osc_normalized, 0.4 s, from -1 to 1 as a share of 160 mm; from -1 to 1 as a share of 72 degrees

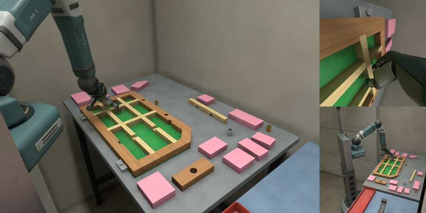R 558 -113 30, 31 -62 -72, 75 62 -22, 15, tips 15 26 124, 15 68 125, 6 44 72. Base. Camera -344 -415 524, 87 9 -48, 8 -100 -5

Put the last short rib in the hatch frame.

[-0.001, -0.109, 0.243, 0.022, -0.001, -0.058, 0.63, 0.000, 0.000, 0.000, 0.000, 0.000, 0.000, 0.000, -0.001, 0.006, 0.000, 0.000, 0.000]
